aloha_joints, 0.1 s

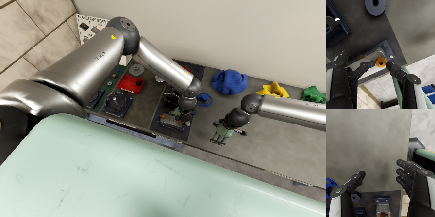R joints 80 40 -116 110 -61 -18 -23, 414 -200 934, 0 0 -100, -100 0 0, 73, tips 0 -46 145, 23 45 147, 0 45 147, -23 45 147. L joints 86 7 -123 99 -57 -9 -123, 418 13 938, 1 -1 -100, -54 -84 0, 25, tips 0 22 144, 23 -77 145, 0 -20 147, -23 -79 145. Torso joints 929. Base. Head 19 62. Camera 117 19 1636, 44 15 -88, 33 -95 0
[1.501, 0.124, -2.141, 1.721, -0.999, -0.162, -2.145, 0.20, 0.000, 0.022, 0.144, 0.023, -0.077, 0.145, 0.000, -0.020, 0.147, -0.023, -0.079, 0.145, 1.396, 0.707, -2.030, 1.923, -1.062, -0.318, -0.410, 0.58, 0.000, -0.046, 0.145, 0.023, 0.045, 0.147, 0.000, 0.045, 0.147, -0.023, 0.045, 0.147, 0.929, 0.000, 0.000, 0.000, 0.331, 1.083]

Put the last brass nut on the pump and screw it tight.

[1.440, 0.161, -2.051, 1.703, -1.083, -0.195, -1.691, 0.25, 0.000, 0.025, 0.144, 0.023, -0.082, 0.143, 0.000, -0.023, 0.147, -0.023, -0.084, 0.142, 1.396, 0.707, -2.030, 1.923, -1.062, -0.318, -0.410, 0.59, 0.000, -0.047, 0.145, 0.023, 0.045, 0.147, 0.000, 0.045, 0.147, -0.023, 0.045, 0.147, 0.929, 0.000, 0.000, 0.000, 0.331, 1.083]
